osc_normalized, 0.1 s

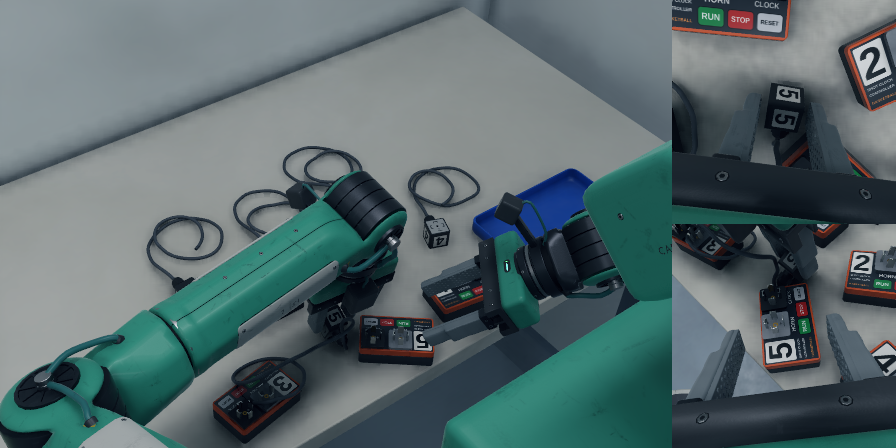R 464 -155 70, 51 64 -57, 79 -62 0, 66. L 553 -72 34, 22 -1 -97, -8 -100 -1, 37. Camera -92 432 959, 57 -45 -69, -59 -81 3

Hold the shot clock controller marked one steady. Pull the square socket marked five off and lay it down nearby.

[0.000, 0.000, 0.000, 0.000, 0.000, 0.000, -0.21, 0.000, 0.000, 0.000, 0.000, 0.000, 0.000, 1.00]
